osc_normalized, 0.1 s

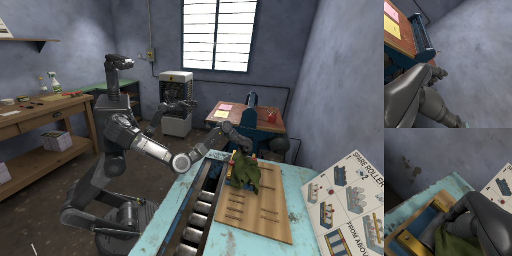R 690 -307 91, 21 -4 -98, 90 -39 20, 0, tips 10 41 125, 24 46 124, 5 49 126, -10 43 56, -22 42 51. L 520 142 260, 65 -75 10, -76 -65 4, 96, tips 15 12 123, 21 -106 124, 4 -106 125, -13 -107 122, -28 -104 102. Base. Camera 101 -1043 651, 30 86 -42, 95 -32 3

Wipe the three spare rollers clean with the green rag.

[0.039, -0.031, 0.020, 0.000, 0.000, 0.000, 0.99, 0.002, 0.015, -0.013, 0.000, 0.000, 0.000, -0.001, -0.003, -0.010, 0.000, 0.000, 0.000, 0.000, 0.000, 0.000, 0.009, 0.007, -0.005, 0.000, 0.000, 0.000, -1.00, 0.000, 0.000, 0.000, 0.000, 0.000, 0.000, 0.000, 0.000, 0.000, 0.000, 0.000, 0.000, 0.000, 0.000, 0.000, 0.000, 0.000, 0.001]
